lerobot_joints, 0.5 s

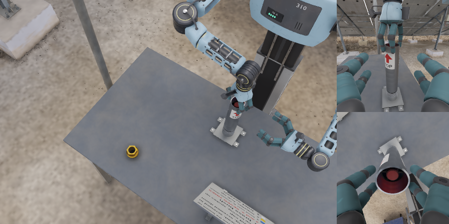R joints 79 19 -98 104 76 -82 -153, 376 0 302, 0 -1 -100, -49 -87 1, 59, tips 18 -38 131, 19 38 131, -19 38 131, -19 -37 131. L joints 7 26 -7 74 115 -98 -11, 394 153 305, -13 -99 0, -99 13 0, 85, tips 18 50 131, 19 -51 131, -19 -51 131, -19 50 131. Torso joints 943. Base. Camera 1036 175 1477, -35 -29 -89, -59 81 -3
{"right_j1.pos": 78.7, "right_j2.pos": 18.7, "right_j3.pos": -98.3, "right_j4.pos": 104.5, "right_j5.pos": 76.4, "right_j6.pos": -81.6, "right_j7.pos": -153.1, "right_grip.pos": 53, "right_thumb_x.pos": 18.4, "right_thumb_y.pos": -37.5, "right_thumb_z.pos": 130.9, "right_index_x.pos": 18.6, "right_index_y.pos": 37.7, "right_index_z.pos": 130.9, "right_middle_x.pos": -18.6, "right_middle_y.pos": 37.7, "right_middle_z.pos": 131.0, "right_ring_x.pos": -18.6, "right_ring_y.pos": -37.4, "right_ring_z.pos": 130.7, "left_j1.pos": 6.7, "left_j2.pos": 26.0, "left_j3.pos": -7.1, "left_j4.pos": 73.7, "left_j5.pos": 115.4, "left_j6.pos": -98.3, "left_j7.pos": -11.3, "left_grip.pos": 76, "left_thumb_x.pos": 18.4, "left_thumb_y.pos": 50.4, "left_thumb_z.pos": 131.0, "left_index_x.pos": 18.6, "left_index_y.pos": -50.6, "left_index_z.pos": 131.0, "left_middle_x.pos": -18.6, "left_middle_y.pos": -50.6, "left_middle_z.pos": 131.1, "left_ring_x.pos": -18.6, "left_ring_y.pos": 50.1, "left_ring_z.pos": 131.1, "t1.pos": 943.5, "forward.pos": 0.0, "left.pos": 0.0, "turn_left.pos": 0.0}

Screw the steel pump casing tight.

{"right_j1.pos": 79.1, "right_j2.pos": 18.7, "right_j3.pos": -98.6, "right_j4.pos": 104.3, "right_j5.pos": 76.9, "right_j6.pos": -81.4, "right_j7.pos": -143.1, "right_grip.pos": 41, "right_thumb_x.pos": 18.4, "right_thumb_y.pos": -29.3, "right_thumb_z.pos": 131.0, "right_index_x.pos": 18.6, "right_index_y.pos": 30.1, "right_index_z.pos": 131.0, "right_middle_x.pos": -18.6, "right_middle_y.pos": 30.0, "right_middle_z.pos": 131.0, "right_ring_x.pos": -18.6, "right_ring_y.pos": -29.8, "right_ring_z.pos": 130.8, "left_j1.pos": 6.7, "left_j2.pos": 26.0, "left_j3.pos": -7.1, "left_j4.pos": 73.8, "left_j5.pos": 115.4, "left_j6.pos": -98.3, "left_j7.pos": -11.2, "left_grip.pos": 76, "left_thumb_x.pos": 18.4, "left_thumb_y.pos": 50.3, "left_thumb_z.pos": 131.0, "left_index_x.pos": 18.6, "left_index_y.pos": -50.8, "left_index_z.pos": 130.6, "left_middle_x.pos": -18.6, "left_middle_y.pos": -51.2, "left_middle_z.pos": 131.6, "left_ring_x.pos": -18.6, "left_ring_y.pos": 50.5, "left_ring_z.pos": 131.1, "t1.pos": 943.1, "forward.pos": 0.0, "left.pos": 0.2, "turn_left.pos": 0.0}
